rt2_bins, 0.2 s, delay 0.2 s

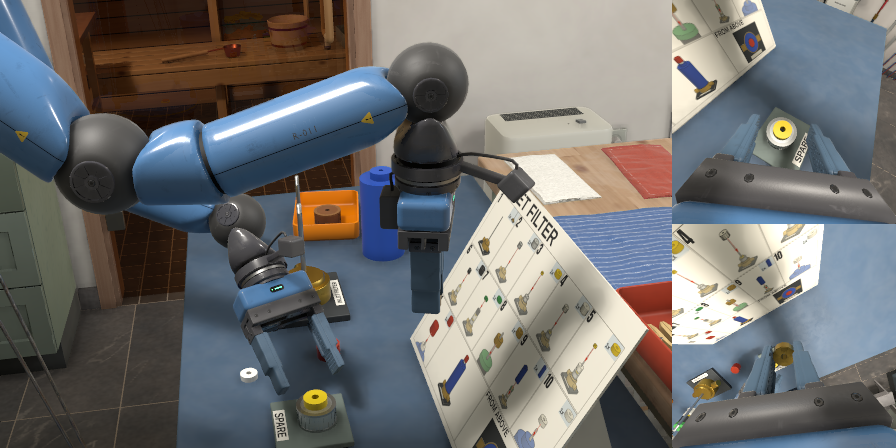R 653 -260 237, 0 0 -100, -25 -97 0, 27. L 522 -148 71, 35 -70 -62, -90 -44 0, 66. Base. Camera 527 -1035 695, 4 90 -43, 100 -7 -5

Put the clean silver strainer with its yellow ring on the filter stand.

0 128 128 128 128 128 128 202 129 126 123 128 128 128 76 128 128 128
